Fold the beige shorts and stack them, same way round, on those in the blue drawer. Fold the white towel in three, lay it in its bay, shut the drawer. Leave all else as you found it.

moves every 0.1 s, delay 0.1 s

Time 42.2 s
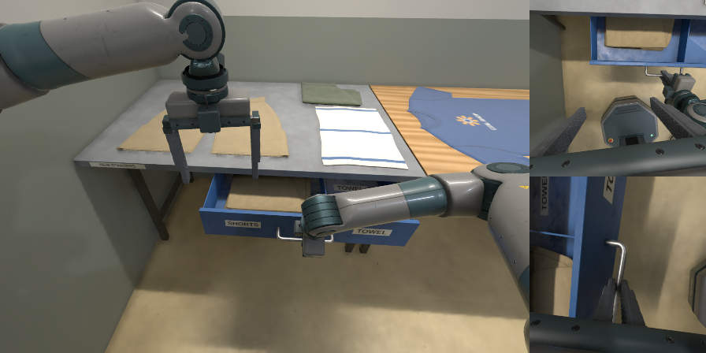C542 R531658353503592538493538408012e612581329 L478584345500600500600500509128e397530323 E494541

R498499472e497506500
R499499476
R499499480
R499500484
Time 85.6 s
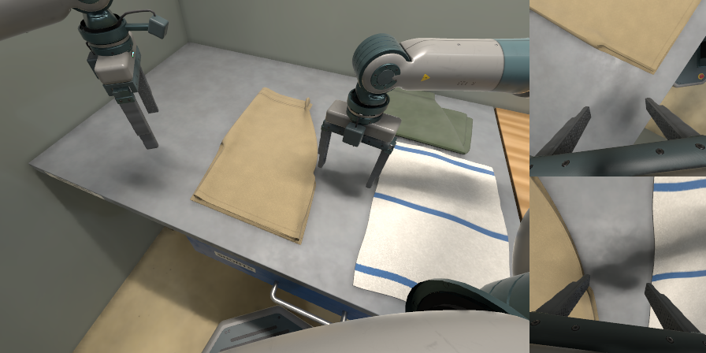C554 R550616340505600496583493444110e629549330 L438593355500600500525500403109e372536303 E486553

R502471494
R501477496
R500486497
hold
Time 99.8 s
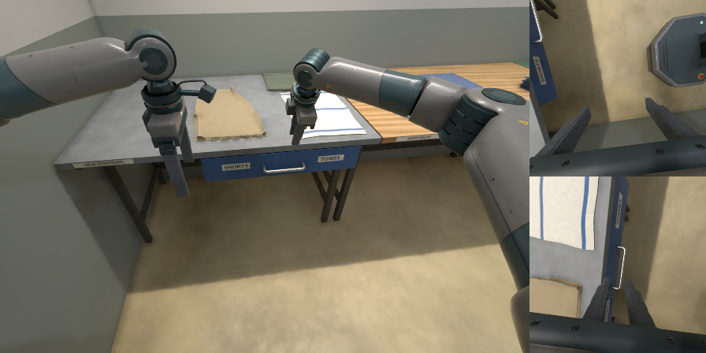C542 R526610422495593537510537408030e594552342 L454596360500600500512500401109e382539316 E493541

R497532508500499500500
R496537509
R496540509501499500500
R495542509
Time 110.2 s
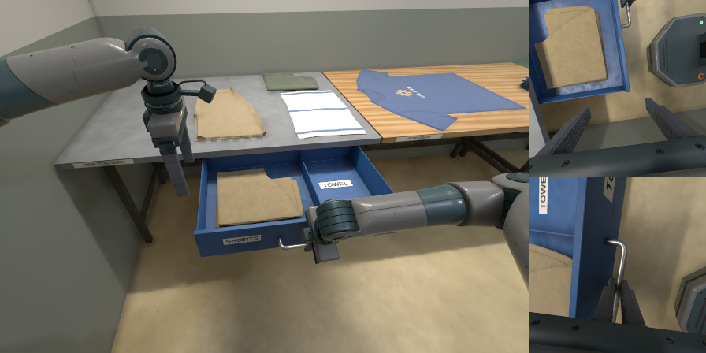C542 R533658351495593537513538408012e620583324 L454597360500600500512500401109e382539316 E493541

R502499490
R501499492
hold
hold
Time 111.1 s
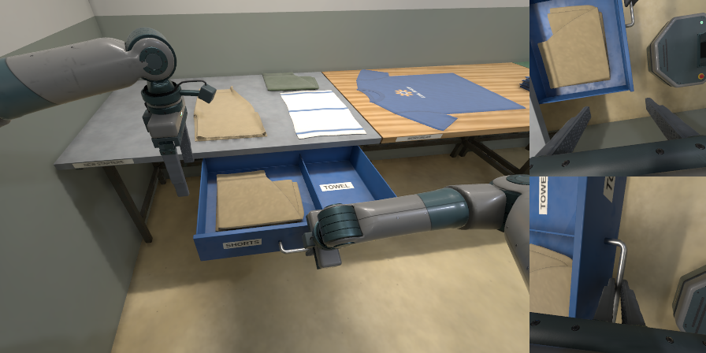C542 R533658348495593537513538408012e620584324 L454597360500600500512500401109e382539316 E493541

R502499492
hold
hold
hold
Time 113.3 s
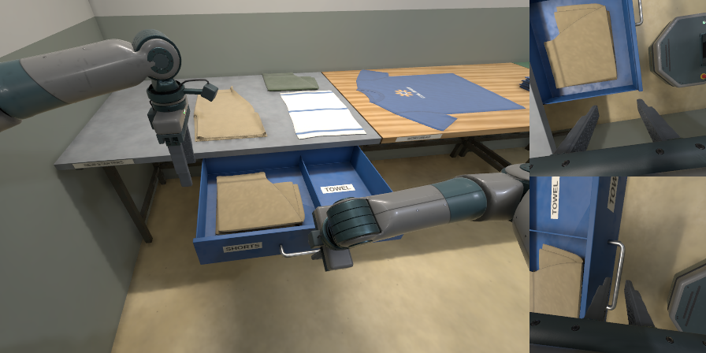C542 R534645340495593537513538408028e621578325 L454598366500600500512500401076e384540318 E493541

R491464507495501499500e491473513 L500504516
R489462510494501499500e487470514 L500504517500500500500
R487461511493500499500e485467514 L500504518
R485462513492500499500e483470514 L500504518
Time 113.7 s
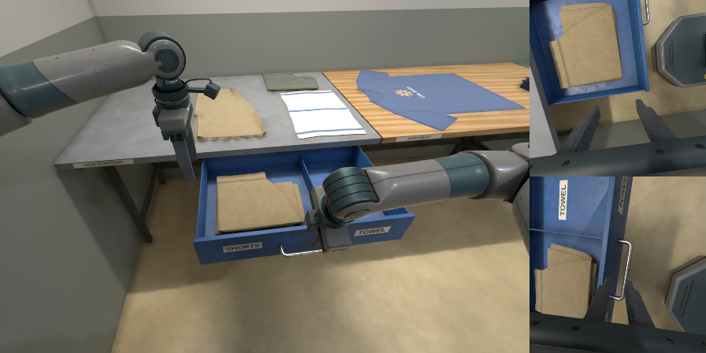C542 R531633343496595532512532406028e619569328 L454600371500600500512500401071e387541319 E493541

R485464515492500499500 L500504519
R485469516493500499500 L500505519
R485473518493500499500 L500504520
R486479520494500499500 L500505520
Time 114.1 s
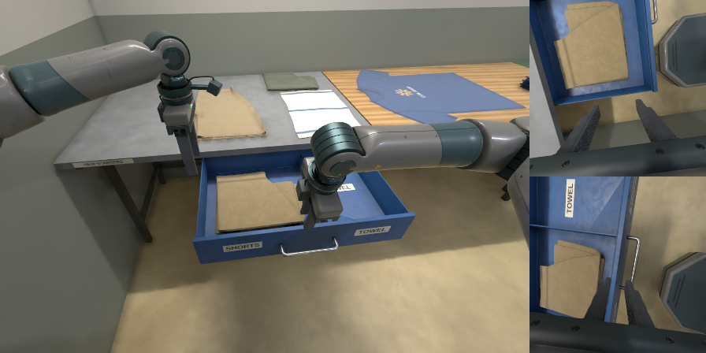C542 R527621348497597523512524404028e614560333 L454601378500600500512500401071e390542321 E493541

R486483523495500499500 L500505520
R486486529495501500500 L500505520
R484487534495501500500 L500504519e516500508
R484488540495501499500 L500504519
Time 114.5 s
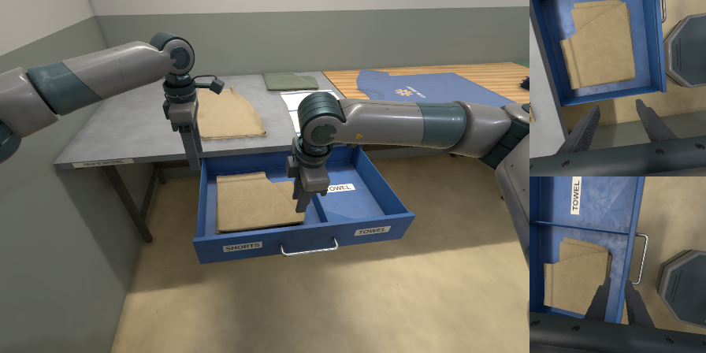C542 R522616357498599517512517402028e608556336 L455603385500600500512500401071e395543324 E493541

R483488543495500499500 L500504519
R482488547496500499500 L500504518
R482489549496500500500 L499504517
R482490550496500500500 L499504516
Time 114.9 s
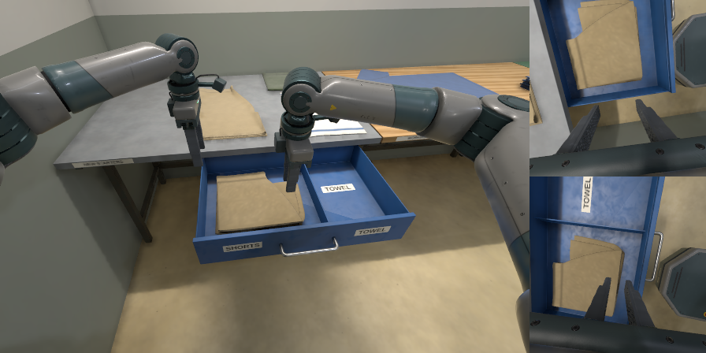C542 R517613371499599510512510401028e600554340 L455605391500600500512500401071e399544326 E493541

R483491550496500500500 L500504515
R483491549497500499500 L500503514
R484492548497500499500 L500503513
R485493545498500499500 L500502511
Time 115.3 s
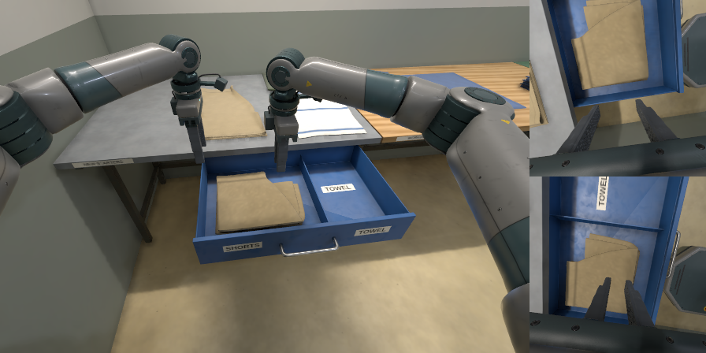C542 R511610388499600504512504401028e588552344 L455606396500600500512500401071e404545327 E493541

R487494541498500500500 L500502510
R489494535499501500500 L500501508
R491495530499501500500 L501501506
R493496522 L500500504
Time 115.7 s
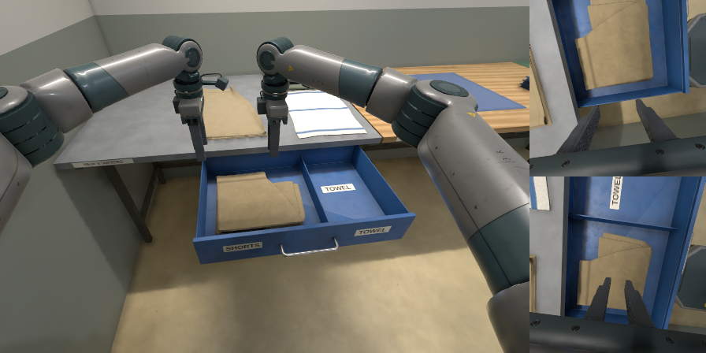C542 R507608401499600500512500401028e574550346 L455607400500600500512500401071e407545328 E493541

R495498515500500499500 L500500503
hold
hold
hold
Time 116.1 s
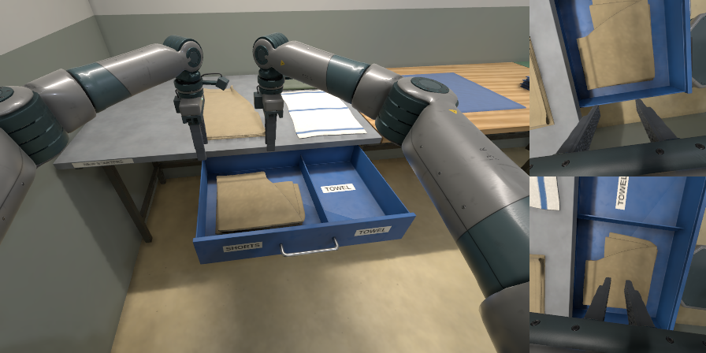C542 R505608406500600499511499401028e566549347 L455607401500600500512500401071e409546329 E493541

hold
hold
B503500500
B508501500
R500499500 B513502500
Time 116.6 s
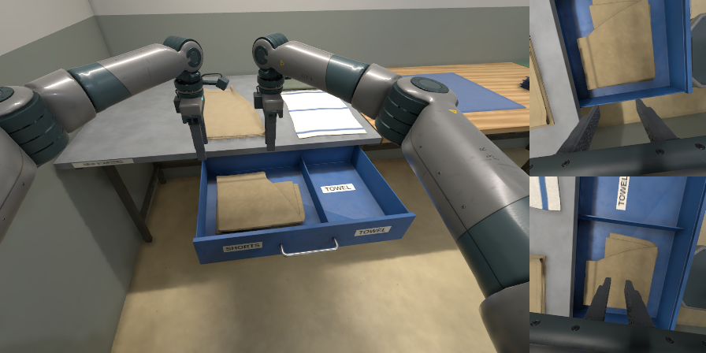C542 R505607407500600500511500401028e566549348 L455607401500600500512500401071e409546329 E493541

B518502501
B524502501
R500499499 B529503501
B533504501
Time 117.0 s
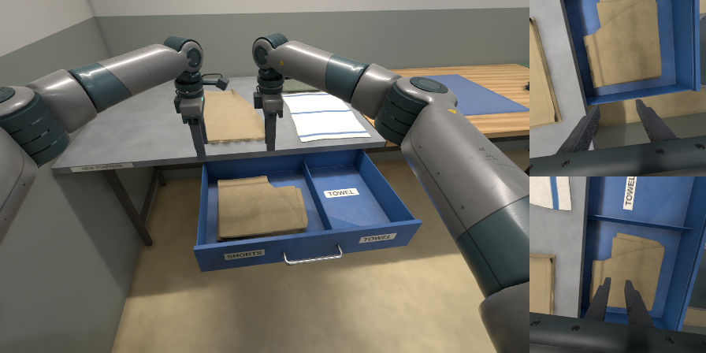C542 R505607407500600500511500401028e566549348 L455607402500600500512500401071e409546330 E493541

B538504501
B542504501
B545505501
B547505502
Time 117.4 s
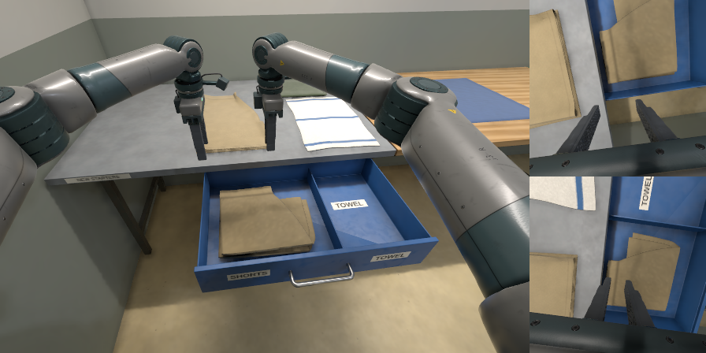C542 R505607407500600500511500401028e566549348 L455607402500600500512500401071e409546329 E493541

B549505502
B551505502
B553506501
B554506501
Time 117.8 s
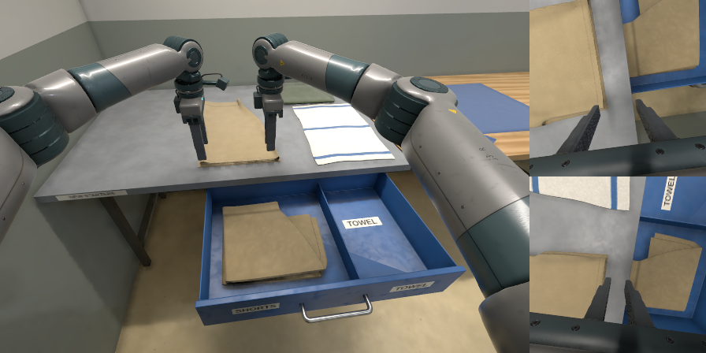C542 R505607407500600500511500401028e566549347 L455607401500600500512500401071e409546329 E493541

L500499499 B553506502
B553506502
B552505501
B550505501
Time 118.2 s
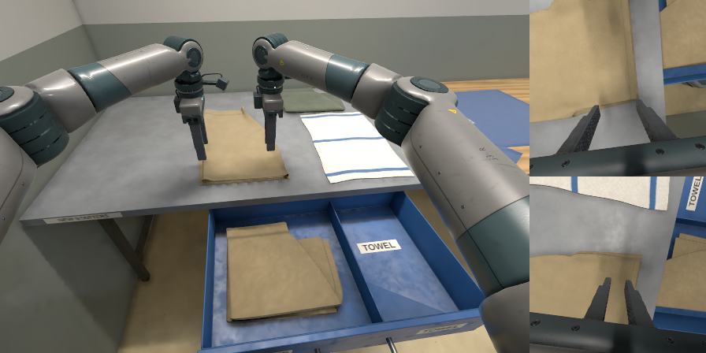C542 R505608407500600500511500401028e566549347 L455608401500600500512500401071e409546329 E493541

B547505502
B545505502
B541505501
B537504501
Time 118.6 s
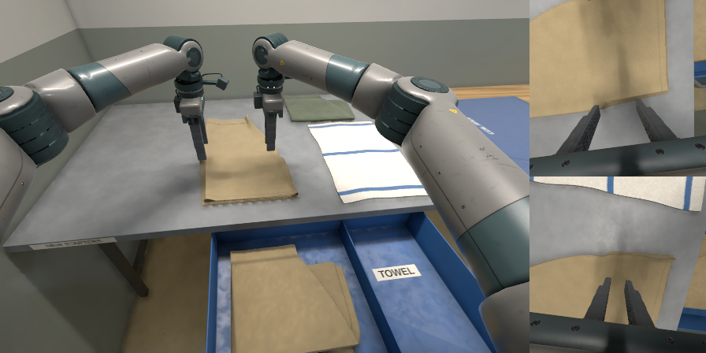C542 R505607407500600500511500401028e566549349 L455607401500600500512500401071e408546331 E493541

B533503501
B529503501
B524503501
B519502501
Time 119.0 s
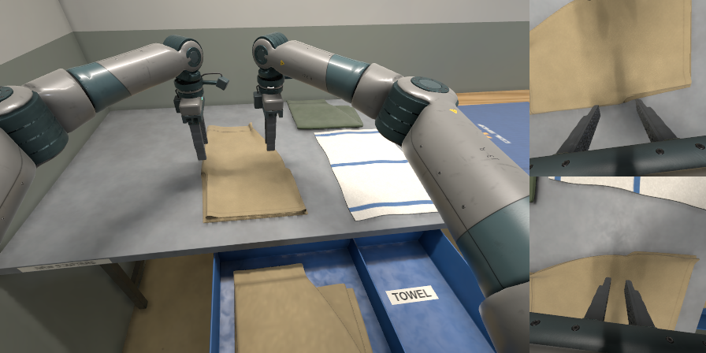C542 R505607406500600500511500401028e566549347 L455607401500600500512500401071e409545328 E493541

B514501500
B508501500
hold
hold
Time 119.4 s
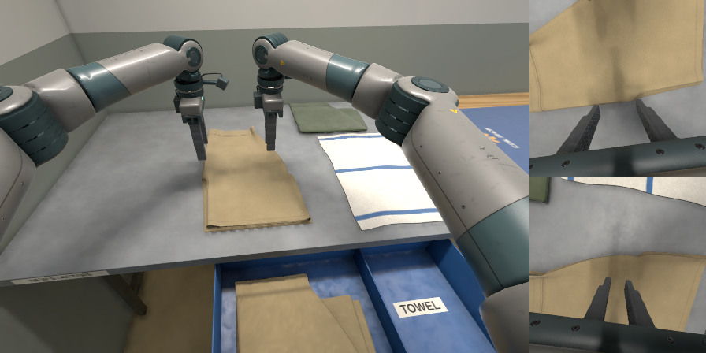C542 R505607406500600500511500401028e566549347 L455607401500600500512500401071e409545328 E493541

hold
hold
hold
R501502499500500500540 L501502499500500500503
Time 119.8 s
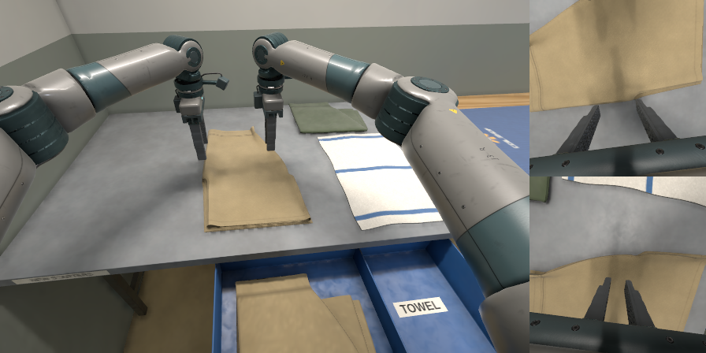C542 R505607407500600500511500401028e566549347 L455607401500600500512500401071e409546329 E493541

R502503498500500500540 L501503498
R504508498500500500532 L503508498
R506513498 L504513499500501500500
R508518499500501500500 L506518499
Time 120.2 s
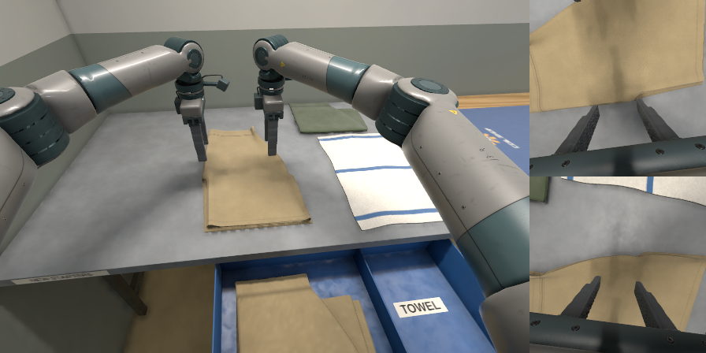C542 R506609407500600500511500401075e566550347 L455609401500600500512500401074e409546329 E493541

R509521499 L507521499
R509523499 L507523499500501500500
R509524498 L507524499
R508524498 L506524499
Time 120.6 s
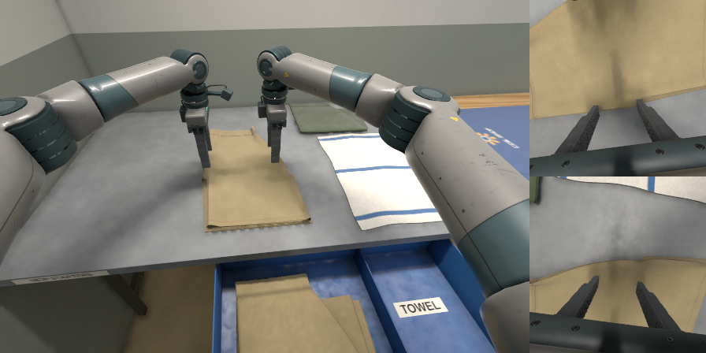C542 R508615407500600500510500401074e569553347 L457615401500600500511500401074e410550330 E493541

R508522498 L505522499500501500500
R506519499500501500500 L504519499
R505516498 L503516499
R502513498 L502513499
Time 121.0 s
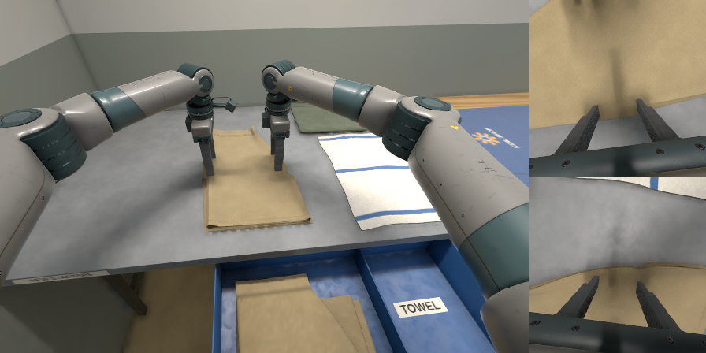C542 R511623406500600500510500401074e572558347 L459623401500600500510500401074e411555330 E493541

R501510499 L500510499500500500497
R500508499 L500508498
R500507499 L500507498
R500506499 L500506499
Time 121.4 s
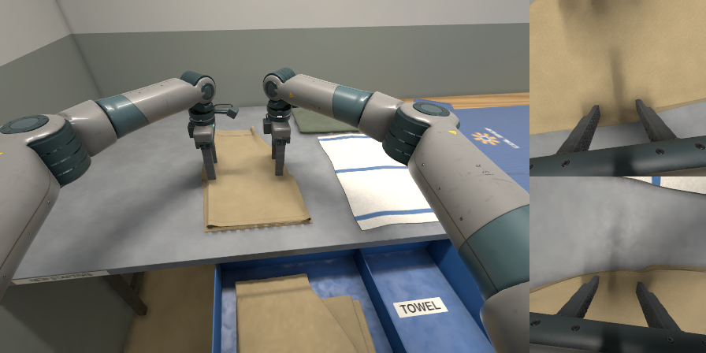C542 R511627406500600500510500400074e572560347 L459627401500600500510500400071e412557330 E493541

R500505499 L500505499
R500504499 L500504499
L500503499501500500503
R500503499 L500503499e503501501
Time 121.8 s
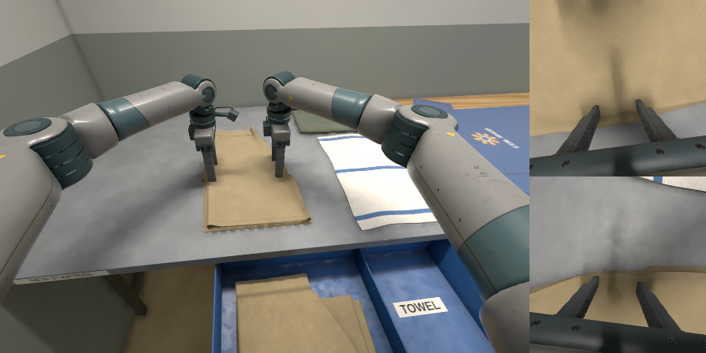C542 R511629407500600500510500400074e572561347 L459629402500600500510500400071e412559330 E493541

Le503501501
hold
hold
hold
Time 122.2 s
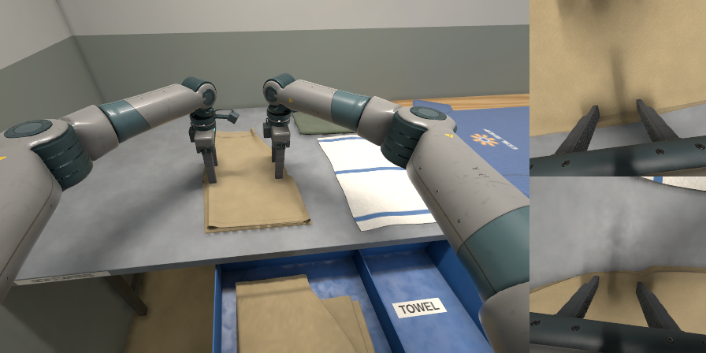C542 R511630407500600500510500400074e572562347 L459630402500600500510500400074e412559331 E493541

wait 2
R500502499500500500497 L500503499500500500497
hold
R500503499500500500497 L500503499500500500497
hold
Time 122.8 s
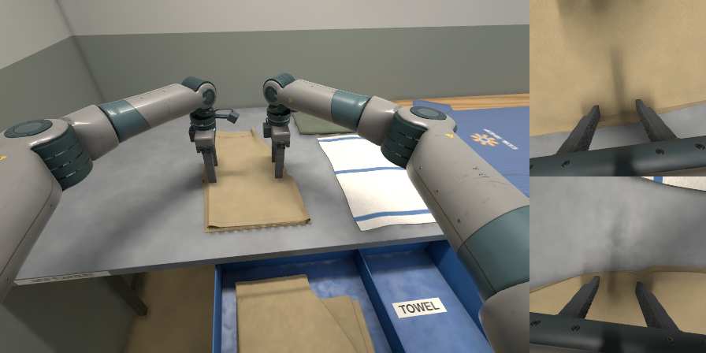C542 R511630407500600500510500400072e572562347 L459630402500600500510500400071e412559331 E493541

R500503499500500500497 L500503499500500500497
hold
R500503499500500500497 L500503499500500500497
hold
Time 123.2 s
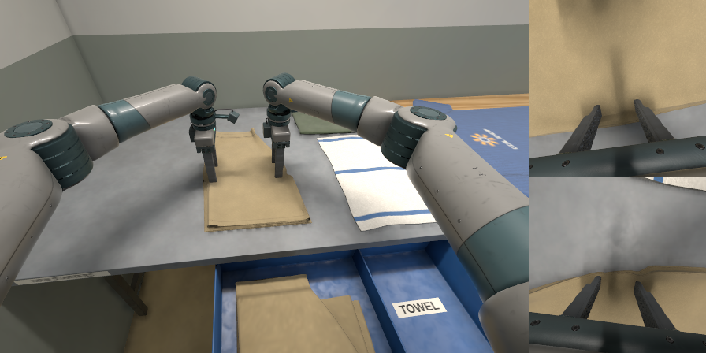C542 R511630407500600500510500400066e572562347 L459630402500600500510500400066e412559331 E493541

R500502499500500500497 L500503499500500500497
hold
R500503499500500500497 L500503499500500500497
hold
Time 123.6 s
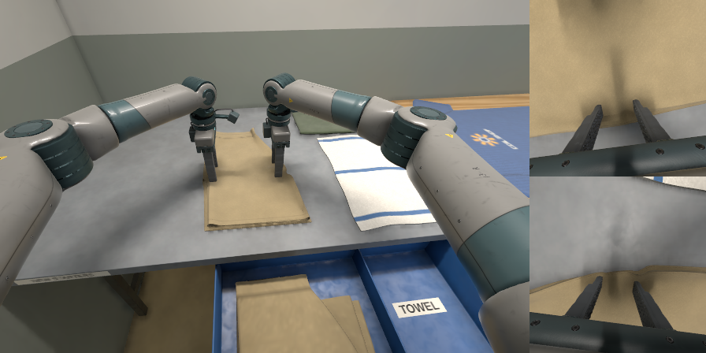C542 R511630407500600500510500400061e572562347 L459630402500600500510500400061e412559331 E493541

R500503499500500500497 L499503499500500500497
hold
R501503499500500500497 L499503499500500500497
hold
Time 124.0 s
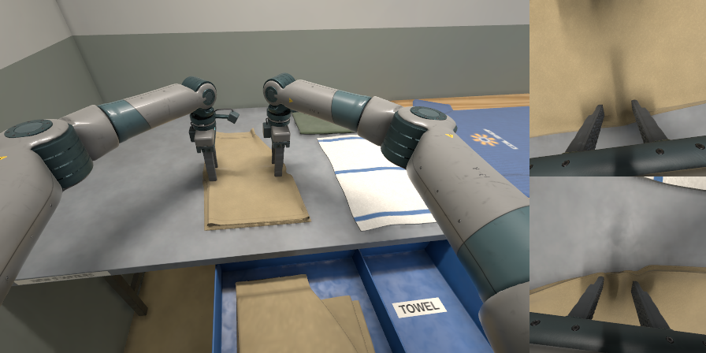C542 R511630407500600500510500400055e572562347 L459630402500600500510500400055e412559331 E493541

R501503499500500500497 L500503499500500500497
hold
R500503499500500500497 L500503499500500500497
hold
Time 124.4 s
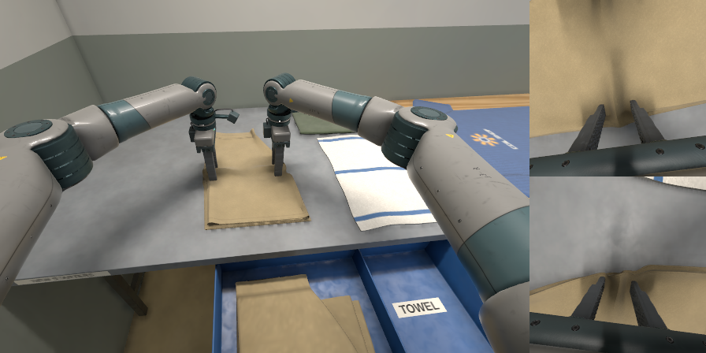C542 R511630407500600500510500400050e572562347 L459630402500600500510500400050e412559331 E493541

R500503499500500500497 L499503499500500500497
hold
R501503499500500500497 L499503499500500500497
hold
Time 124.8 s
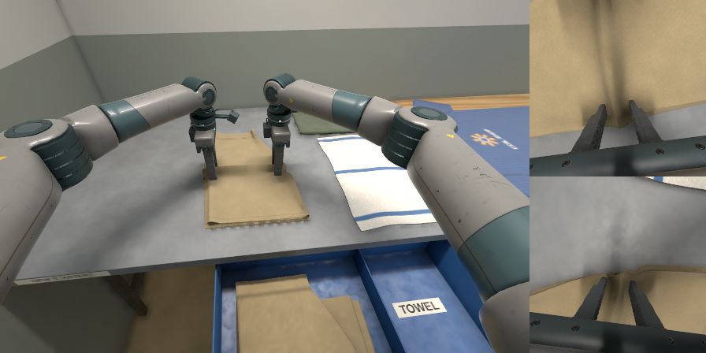C542 R511630407500600500510500400045e572562347 L459630402500600500510500400045e412559331 E493541

R501503499500500499497 L500503499500500500497
hold
R500502499500500499497 L500503499500500500497
hold
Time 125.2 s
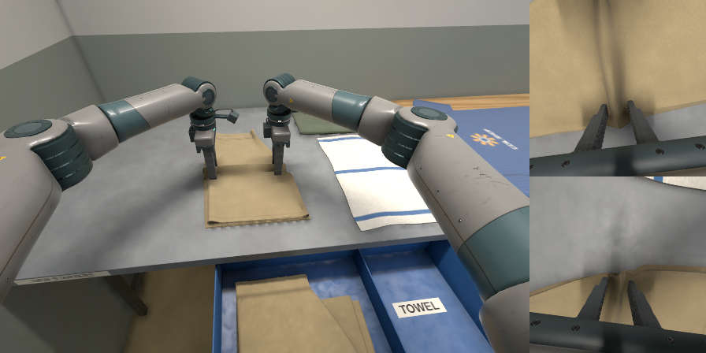C542 R511630407500600500510500400040e572562347 L459630402500600500510500400040e412559331 E493541

R500503499500500500497 L499503499500500500497
hold
R501503499500500500497 L499503499500500500497
hold
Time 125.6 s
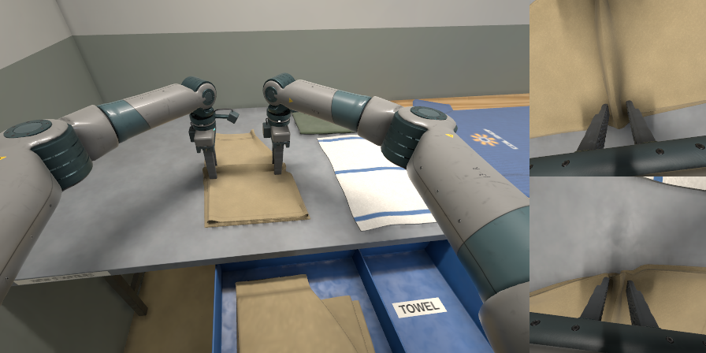C542 R511630407500600500510500400035e572562347 L459630402500600500510500400035e412559331 E493541

R501503499500500500497 L499503499500500500497
hold
R500503499500500500497 L499503499499500500497
hold
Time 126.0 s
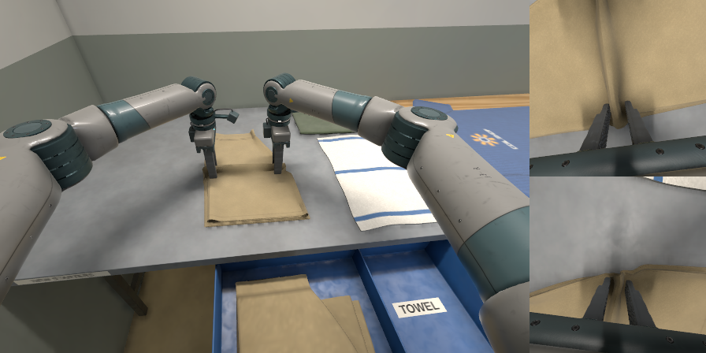C542 R511630407500600500510500400027e572562347 L459630402501600500510500400027e412559331 E493541

R500503499500500500497 L500503499500500501497
hold
R500503499500500500497 L500503499500500500497
hold
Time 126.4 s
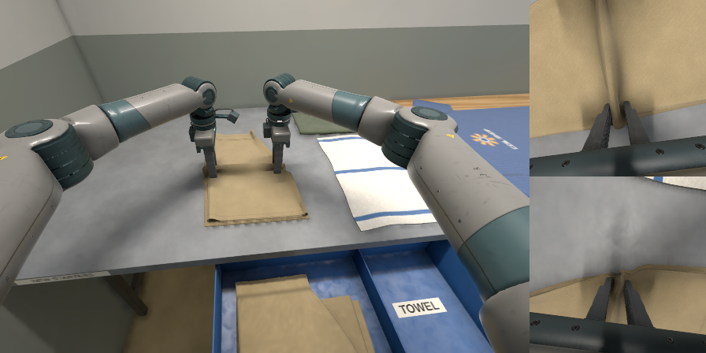C542 R511630407500600500510500400025e572562347 L459630402500600500510500400025e412559331 E493541

R501503499500500500497 L499503499500500500497
hold
R501503499500500500497 L499503499500500500497
hold
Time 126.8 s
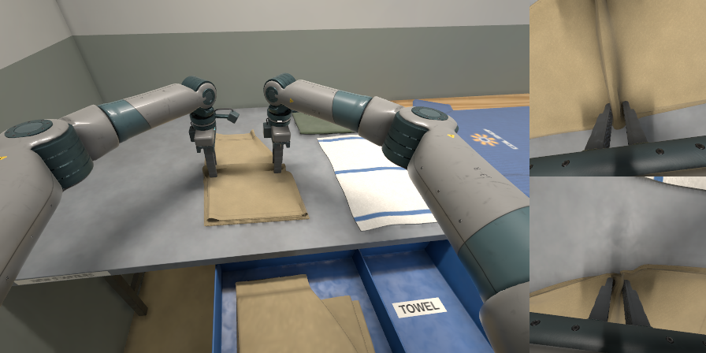C542 R511630407500600500510501400020e573562347 L459630402500600500509500400021e412559331 E493541

R500503499499500499497 L499504499
hold
hold
R500503499500500500497
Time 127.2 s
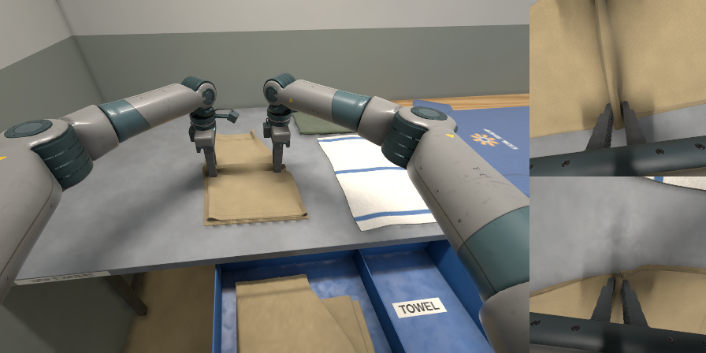C542 R511630407500600500510500400016e572562347 L459630402500600500509500400019e412559331 E493541

hold
hold
hold
hold
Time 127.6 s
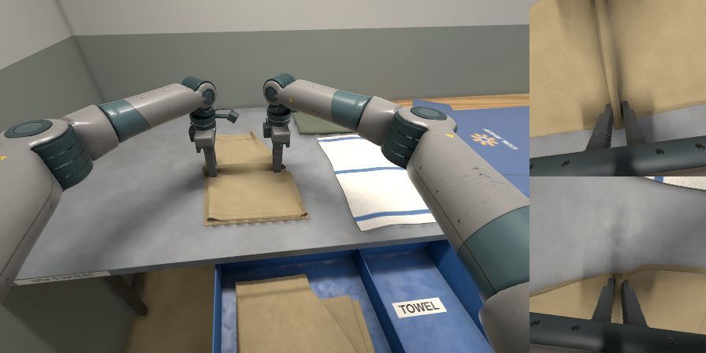C542 R511630407500600500510500400015e572562347 L459630402500600500509500400019e412559331 E493541

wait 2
R501502498500500500495 L499503499500500500495
R501501498 L499502499
hold
L499502499500499501495
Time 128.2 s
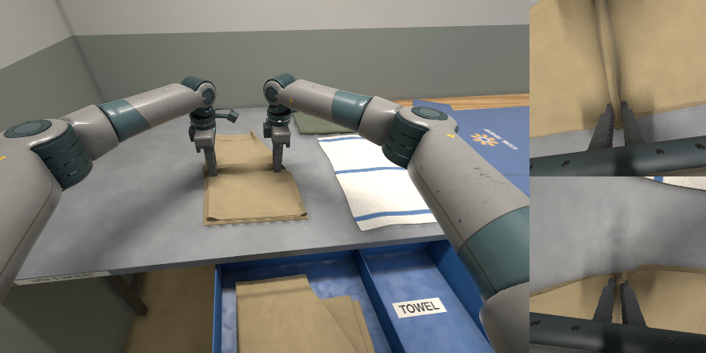C542 R511630407500600501510501400013e573562347 L459630402501600500509500400015e412559331 E493541

R500501499499500500496
L499503498500500500496
R500501499500500500505
L499503498
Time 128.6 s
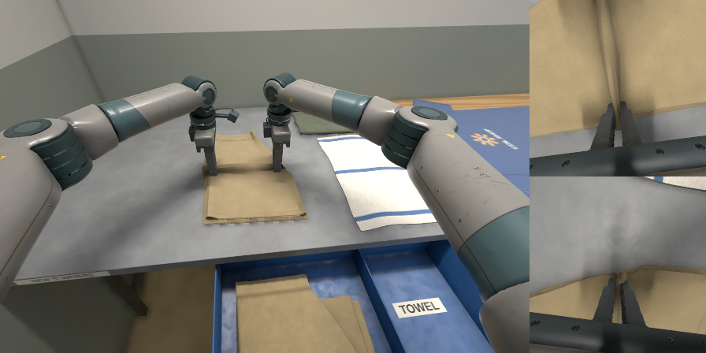C542 R511630407500600500510500400012e572562347 L459630402500600501510501400011e412559331 E493541

hold
L500503498499500501497
hold
hold
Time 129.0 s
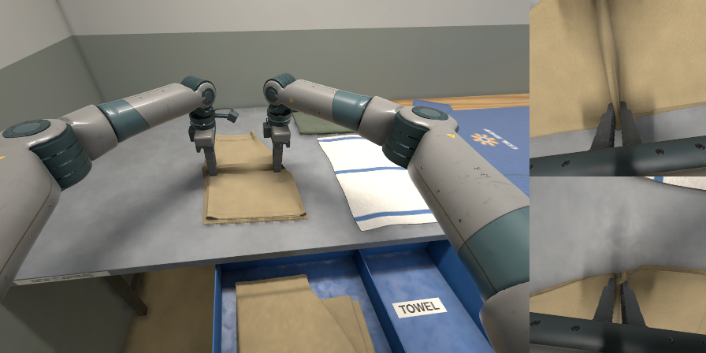C542 R511630407500600500510500401012e573562347 L459630402500600500510500400011e411559330 E493541

hold
R501500499 L499502499
R501498499 L499500499
R501495499 L499496498
R500491499 L499492498
R500486499 L499487498500500500497
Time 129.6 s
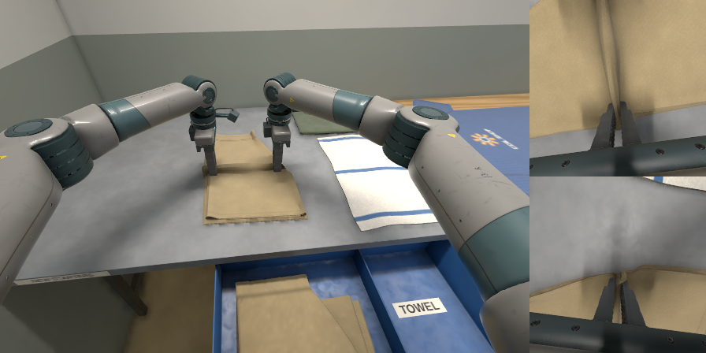C542 R511629406500600500510500401012e573561347 L459629402500600500510500400011e412559330 E493541

R500482499500500499505 L500482499
R501479499 L500478499
R500476499500500500505 L500476499
R500473499 L500474498
